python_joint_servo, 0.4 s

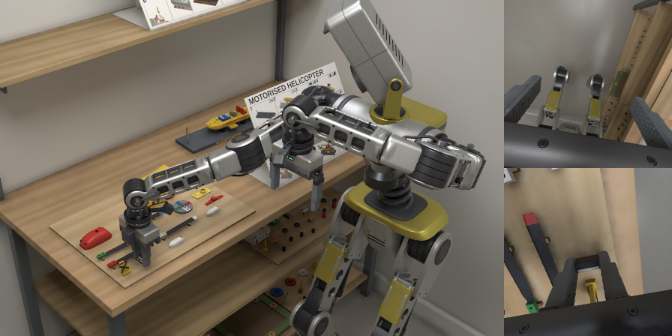R joints 87 -6 109 40 76 75 148, 591 -347 34, -1 -1 -100, 2 100 -1, 27. L joints 119 13 -90 85 117 -98 74, 403 2 322, 0 0 -100, 0 -100 0, 110. Torso joints 386. Base. Camera 1392 804 1200, -61 -58 -54, -70 72 2
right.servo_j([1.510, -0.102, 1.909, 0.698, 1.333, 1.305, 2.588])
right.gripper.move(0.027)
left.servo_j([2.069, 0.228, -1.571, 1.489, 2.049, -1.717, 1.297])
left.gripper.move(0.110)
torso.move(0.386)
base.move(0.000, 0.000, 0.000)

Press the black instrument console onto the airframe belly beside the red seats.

right.servo_j([1.639, -0.205, 1.942, 1.067, 1.325, 1.291, 2.346])
right.gripper.move(0.000)
left.servo_j([2.071, 0.227, -1.571, 1.487, 2.050, -1.718, 1.296])
torso.move(0.385)
